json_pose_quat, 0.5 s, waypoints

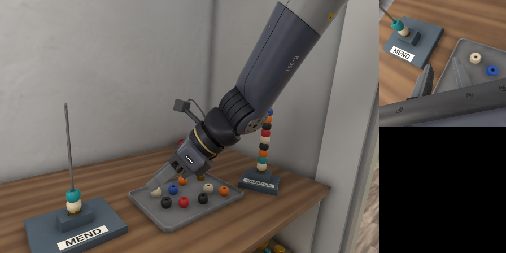R 513 62 86, 51 50 -70, 70 -71 0, 35. Base. Camera 104 268 314, 80 -55 -24, -56 -83 4
{"arm": {"position": [0.513, 0.062, 0.086], "rotation": [0.146, -0.852, -0.352, -0.359], "gripper": 0.035}, "base": [0.000, 0.000, 0.000]}

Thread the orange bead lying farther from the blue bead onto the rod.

{"arm": {"position": [0.501, -0.115, 0.060], "rotation": [0.098, -0.892, -0.234, -0.373]}}
